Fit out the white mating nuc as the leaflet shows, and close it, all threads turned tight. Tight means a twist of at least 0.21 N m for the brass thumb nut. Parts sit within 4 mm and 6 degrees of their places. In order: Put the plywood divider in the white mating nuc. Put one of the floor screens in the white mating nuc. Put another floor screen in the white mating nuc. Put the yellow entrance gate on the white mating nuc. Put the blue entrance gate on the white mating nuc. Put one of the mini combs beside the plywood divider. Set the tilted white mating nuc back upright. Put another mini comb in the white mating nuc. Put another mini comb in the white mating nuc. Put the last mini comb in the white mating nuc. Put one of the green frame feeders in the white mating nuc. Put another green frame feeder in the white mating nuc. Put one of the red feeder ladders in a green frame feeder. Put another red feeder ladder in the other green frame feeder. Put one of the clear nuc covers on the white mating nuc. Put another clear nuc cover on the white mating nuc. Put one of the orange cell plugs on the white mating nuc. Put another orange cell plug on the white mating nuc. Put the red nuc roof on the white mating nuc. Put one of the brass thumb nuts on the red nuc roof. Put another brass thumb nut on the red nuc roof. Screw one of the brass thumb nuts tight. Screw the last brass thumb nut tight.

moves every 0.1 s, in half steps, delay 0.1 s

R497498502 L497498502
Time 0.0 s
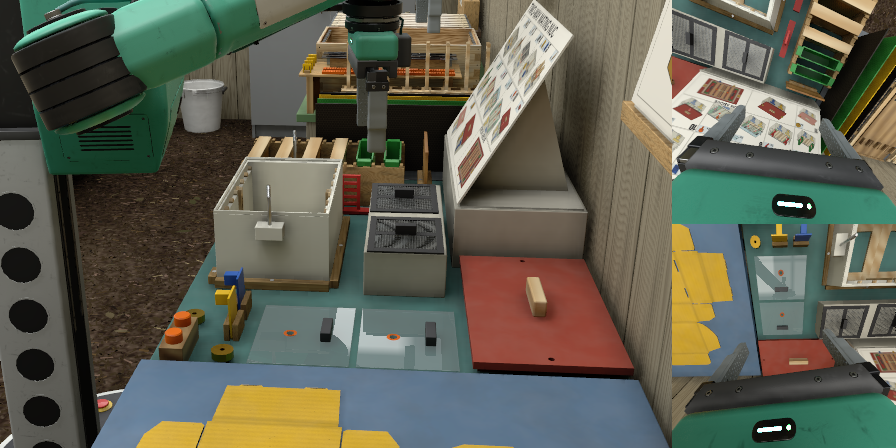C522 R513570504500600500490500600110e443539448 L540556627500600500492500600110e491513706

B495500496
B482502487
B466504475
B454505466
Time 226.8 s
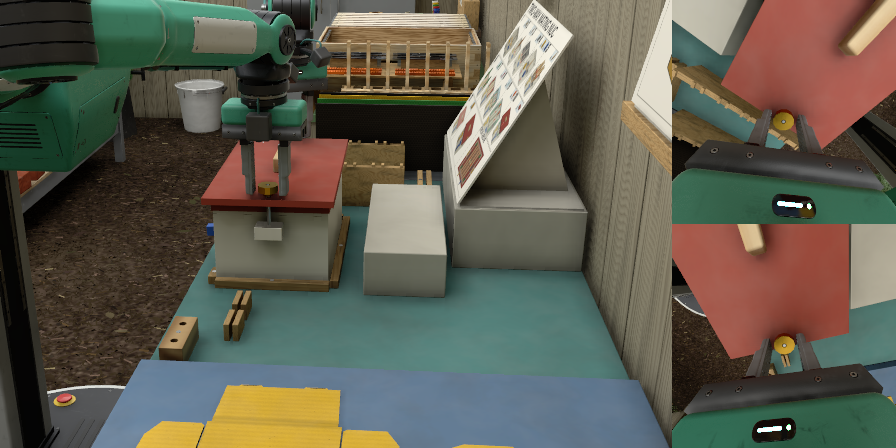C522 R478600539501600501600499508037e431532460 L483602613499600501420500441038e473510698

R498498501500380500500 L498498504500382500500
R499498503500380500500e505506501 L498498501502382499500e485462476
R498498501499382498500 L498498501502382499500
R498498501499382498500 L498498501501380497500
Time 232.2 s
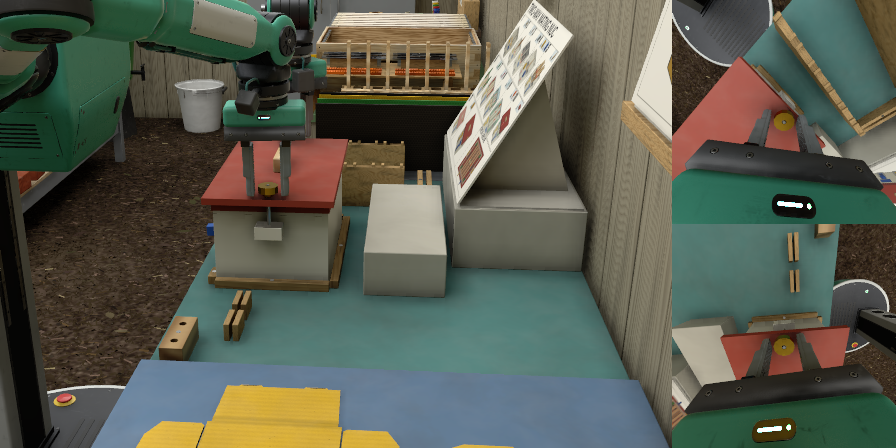C522 R478601539501600500400501497037e430521463 L483601613500600501583500555038e479532705

R497498502500486500500 L498498504500486500500
R497496502500442500500 L496498505500444500500
R497496502498402501500e503512498 L496498505500404500500e498482497
R498496501497384499500 L497498502500384500500
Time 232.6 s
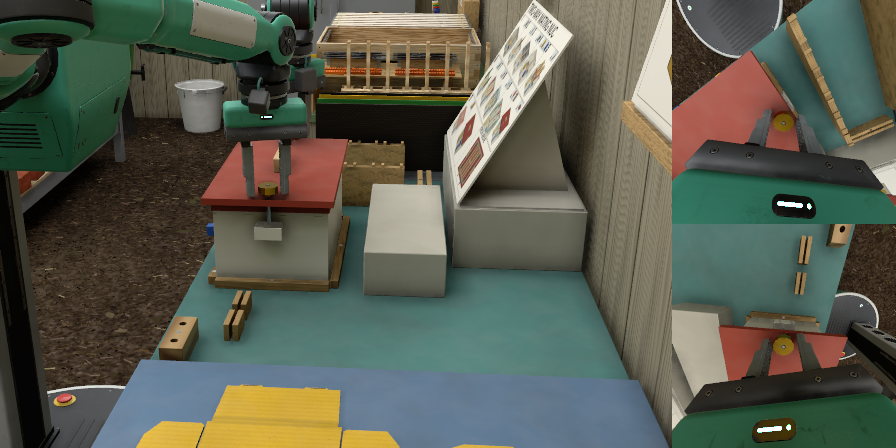C522 R478600539501600500408501460037e430523463 L483601613500600501557500582037e478530705

R498498501499382498500e502512496 L498498501500382500500
R498498501500380500500 L498498501500380500500
R498498501500380500500 L498498501500380500500e495476491
R498498501500382500500 L498498501502380499500
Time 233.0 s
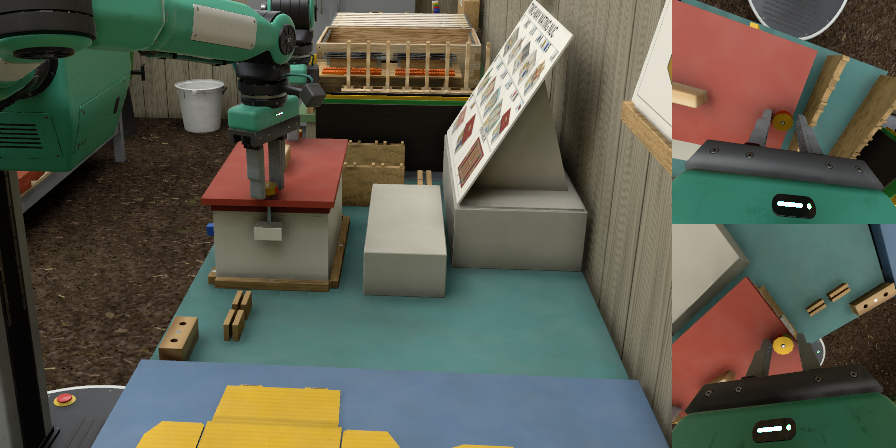C522 R478600539501600500472500404037e430526462 L483601613499600501474499597037e477525704

R497498502500380500500e503510498 L498498501501380497500
R497498502500380500500 L498498501499382498500
R499498503499380498500 L498498501500382500500e493474492
R499498503499382498500 L498498501500380500500
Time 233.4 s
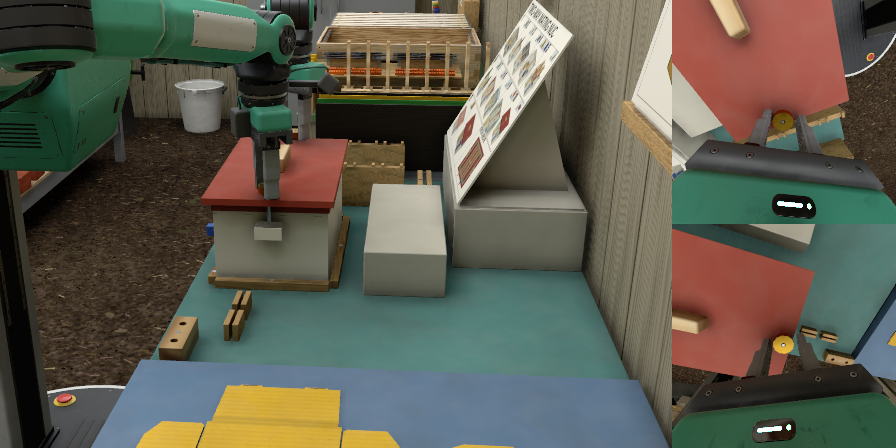C522 R478600539501600500555499417037e430529461 L483601613499600501409499543037e476520702

R498498501500380500500e503510498 L498498501499380498500e490470487
R498498501500380500500 L497498502499382498500
R497498502500380500500e501506497 L497498502500380500500
R497498502500382500500 L498500501500380500500e491470485
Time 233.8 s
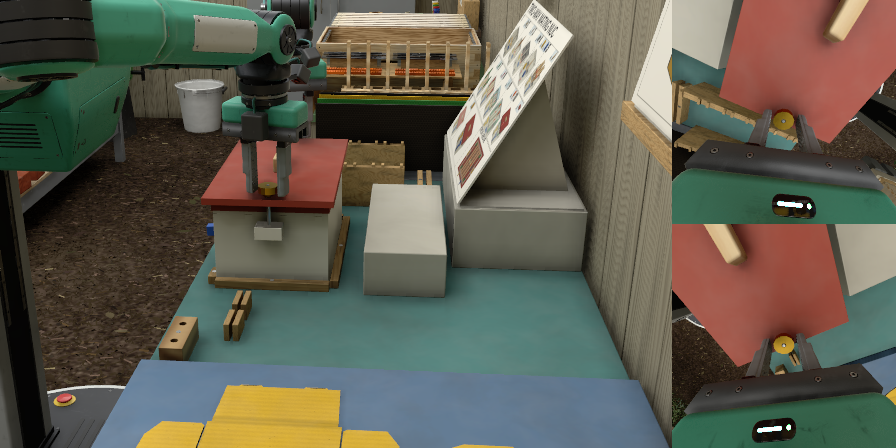C522 R478600539501600501599499489037e431531460 L482601613499600501410500457037e474514700

R498498501500382500500 L500498500500382500500
R498498501500380500500 L498498501500382500500e487466482
R498500501500380500500 L497498502500380500500
R498498501499380498500e505508501 L497498502502380499500
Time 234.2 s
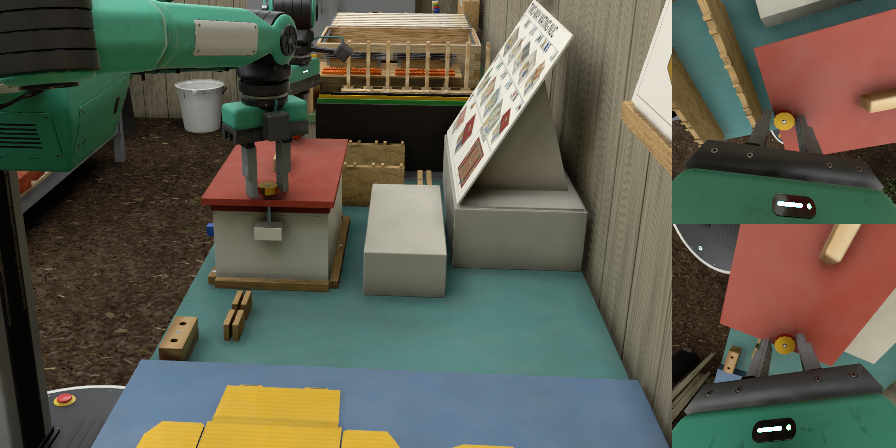C522 R478600539500600501572499569037e431533460 L483601613499600500474500403037e471506696

R498498501499382498500 L499498503502382499500
R498498504500382500500 L498498501499382498500
R497500502500380500500e505508501 L498498501499380498500e477458470
R498498501499380498500 L498498501500380500500
